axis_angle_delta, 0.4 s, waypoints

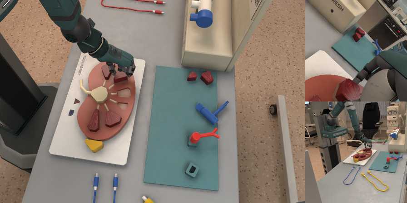R 515 143 918, 2 -3 -100, 95 32 1, 22, tips 14 20 124, 15 69 125, 7 45 63. Camera 779 -253 1664, -15 42 -90, 90 44 5

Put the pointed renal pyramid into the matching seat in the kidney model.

position: 0.2 0.1 -1.3; rotation: 0.82 -0.26 -0.50 0.3; gripper: 0.8; thumb: 0.1 0.7 -0.1; index: 0.1 -0.8 -0.2; middle: 0.0 0.0 0.0
